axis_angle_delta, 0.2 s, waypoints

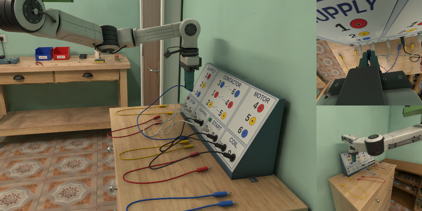R 892 161 158, 4 0 -100, 0 -100 0, 11. Base. Camera 544 -863 451, 20 92 -33, 98 -21 1

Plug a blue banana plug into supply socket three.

position: 0.5 0.0 -0.4; rotation: 0.65 -0.68 0.34 0.2; gripper: 0.0
base: 0.0 0.0 0.0
